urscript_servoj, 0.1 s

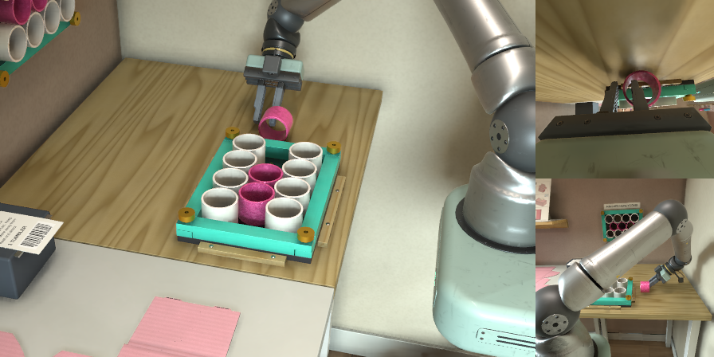R joints 60 57 28 81 14 78 -134, 492 -243 30, 0 75 -66, -100 0 0, 20. Torso joints 477. Camera 203 1015 747, 18 -81 -55, -97 -23 3
servoj([1.0421, 0.9993, 0.4916, 1.4136, 0.2491, 1.3594, -2.3341])
rq_move(208)
set_torso([0.477])

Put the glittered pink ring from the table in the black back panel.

rq_move(238)
